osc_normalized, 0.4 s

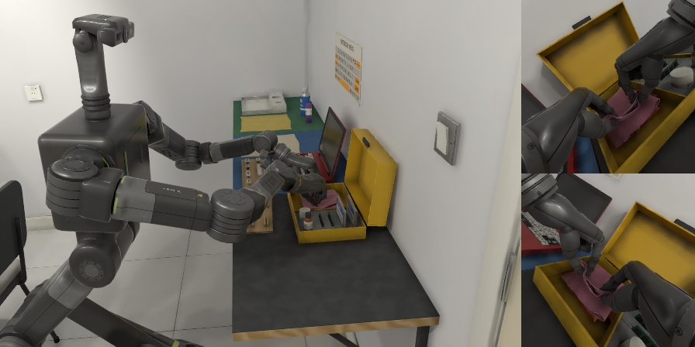R 563 223 44, 22 30 -93, 81 47 34, 0, tips 14 39 125, 24 50 126, 7 52 126, -10 42 58, -22 41 53. L 557 300 45, 29 -23 -93, -91 23 -34, 0, tips 17 -41 124, 26 -53 126, 6 -52 125, -10 -42 58, -21 -40 52. Base. Camera 464 -1029 713, -5 91 -41, 100 3 -5

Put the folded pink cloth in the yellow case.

[0.000, 0.000, 0.000, 0.000, 0.000, 0.000, 0.63, -0.006, -0.068, 0.011, 0.001, 0.059, 0.000, -0.004, 0.052, 0.005, 0.000, -0.005, 0.027, -0.004, -0.004, 0.016, 0.000, 0.000, 0.000, 0.000, 0.000, 0.000, 0.63, -0.008, 0.072, 0.011, -0.001, -0.060, 0.002, 0.002, -0.053, 0.009, 0.001, 0.001, 0.019, -0.001, 0.004, 0.028, 0.000, 0.000, 0.000]
